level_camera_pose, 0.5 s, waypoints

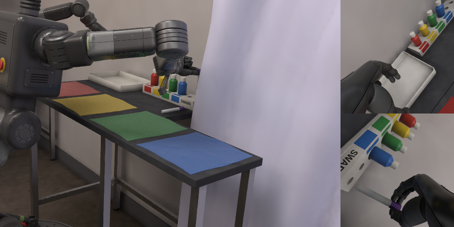R 134 292 1619, 92 18 35, -35 0 94, 12, tips 15 34 124, 23 61 124, 6 61 125, -10 43 56, -22 42 51. L -290 275 1869, 0 100 0, -94 0 -35, 62, tips 15 -8 124, 23 -85 126, 6 -86 125, -10 -40 66, -22 -39 59. Base. Camera 445, 2 28 96, 100 -7 0
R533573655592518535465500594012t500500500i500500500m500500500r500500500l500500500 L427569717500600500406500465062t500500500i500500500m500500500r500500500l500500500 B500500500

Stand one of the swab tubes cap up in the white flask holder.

R534573655592518535465500594000t501513496i499494498m500493497l501500500 Lr500499500l501500499
